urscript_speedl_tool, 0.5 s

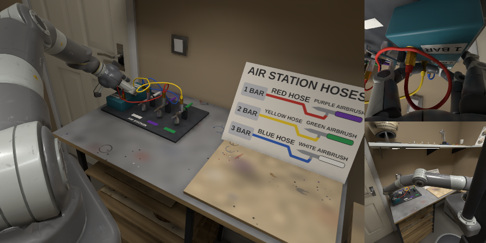R -202 528 1049, 60 68 41, -62 7 78, 7, tips 0 -18 159, 30 94 176, 0 12 160, -30 94 177. Camera 1498, 2 55 84, 100 -3 0

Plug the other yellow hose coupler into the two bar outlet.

speedl(in_tool([0.016, 0.001, 0.017, 0.00, 0.00, 0.00]), a=5)
rq_move(255)
set_thumb([0.000, 0.000, 0.000])
set_index([0.000, 0.000, 0.000])
set_middle([0.000, 0.000, 0.000])
set_ring([0.000, 0.000, 0.000])
